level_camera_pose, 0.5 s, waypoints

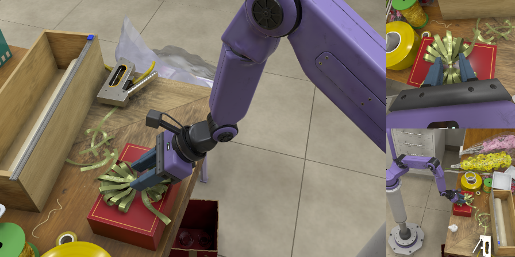R -109 625 421, -75 66 -5, -6 0 100, 36. Camera 1465, 0 75 66, 100 0 0
R473656355425566495494500600036

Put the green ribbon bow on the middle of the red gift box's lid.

R480636355425567496495500600094
